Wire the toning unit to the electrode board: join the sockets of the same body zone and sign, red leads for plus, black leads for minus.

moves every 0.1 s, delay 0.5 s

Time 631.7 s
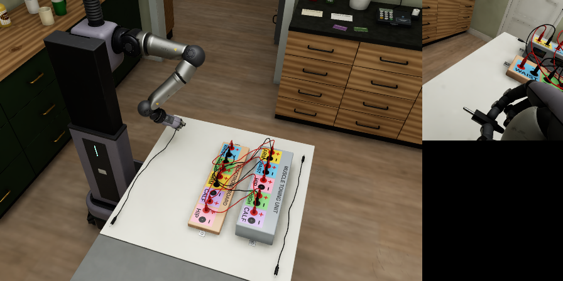C544 R461777563515588545595500469001t514529590i516547592m505538553r491536547e481694576

B472500500
B459500501
B448501501
B442501500
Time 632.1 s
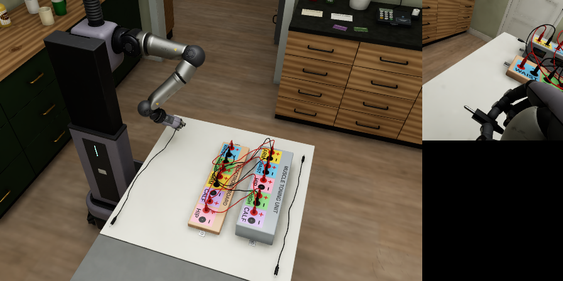C544 R461777563515588545595500469001t515529590i516547591m505538553r491536547e481694576

B440501500
B443500501
B449500501
B458500500
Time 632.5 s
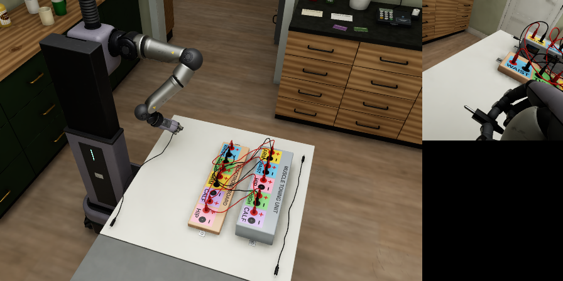C544 R458777554515588544595500469001t515529590i516547591m505538553r491536547e477694566

B470501500
B485500500
hold
hold
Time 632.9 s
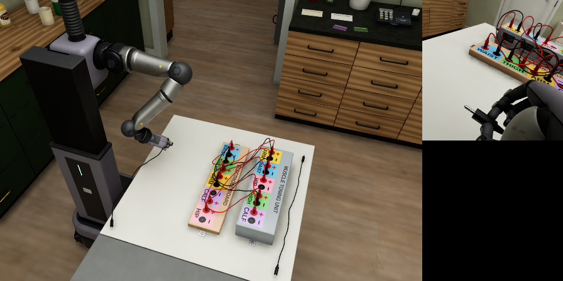C544 R448777529515588545595500469001t515529590i516547591m505538553r491536547e468694543

hold
hold
hold
hold
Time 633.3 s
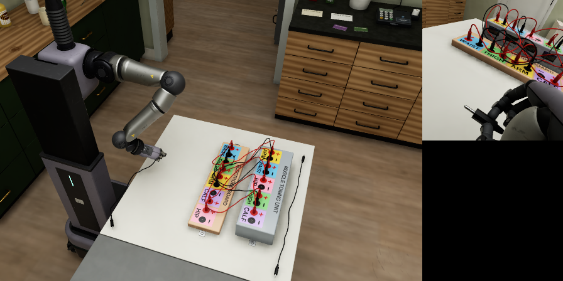C544 R443777516515588545595500469001t515529590i516547591m505538553r491536547e463694530

hold
R499499500
R496495492497499500500
R493490482493499501500
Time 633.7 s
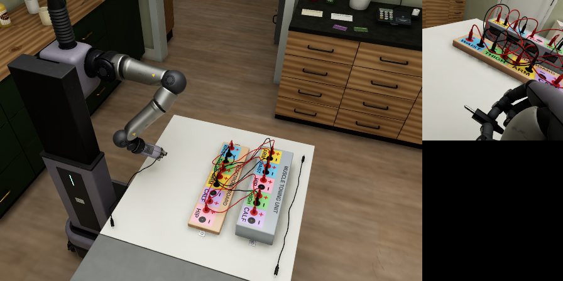C544 R444777517515588545595500469001t515529590i516547591m505538553r491536547e464694530

R490484470488498502500
R489480462484497502500
R491478457481496503500
R496478457479496503500
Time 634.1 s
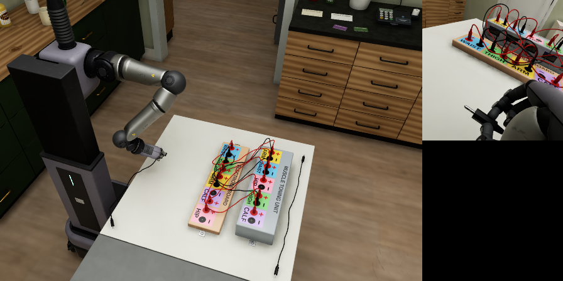C544 R444777516515588545595500469001t515529590i516547591m505538553r491536547e464694530

R505480460478496503500
R513482464477496503500
R521484470477496503500e501466513
R527486475477496503500
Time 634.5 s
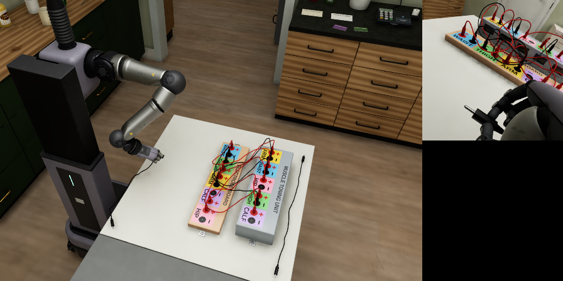C544 R441774508512593535596498471001t515529590i516547591m505538553r491536547e463694530

R532489481477496503500
R535491485477496503500
R536492489477496504500
R537494491477496504500
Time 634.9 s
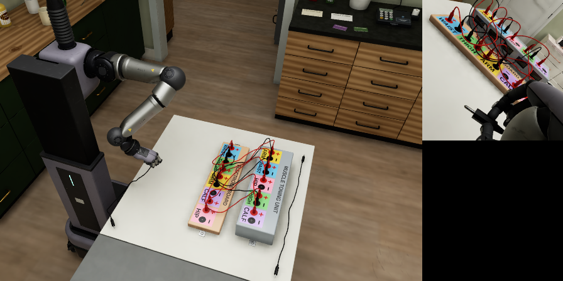C544 R442767493508599513597495476001t515529590i516547591m505538553r491536547e463689531

R537495494477496504500e498478521
R538496495477496503500e499485520
R539496496477496503500e501490520
R540497496477496503500e501495518
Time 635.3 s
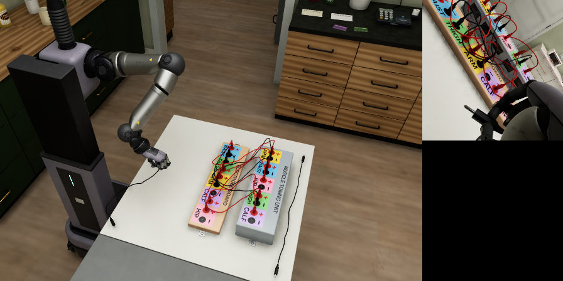C544 R452764485505599487598493482001t515529590i516547591m505538553r491536547e463677536

R540497496477496503500e503500517
R541498495477496503500e505505516
R543499494477495503500e507510515
R545502494478495503500e508515512
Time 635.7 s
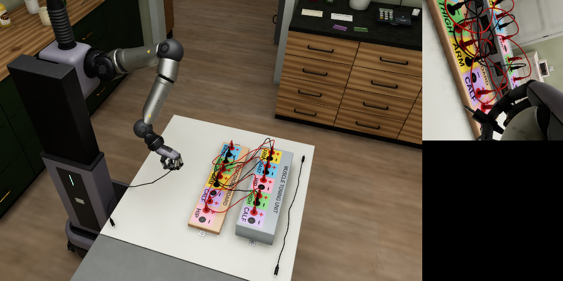C544 R464762481502593463599494489001t515529590i516547591m505538553r491536547e462668542

R546507494479496503500e509521509
R546512494480497503500
R539519495482497502500
R530524495485497502500t503517490i503484489
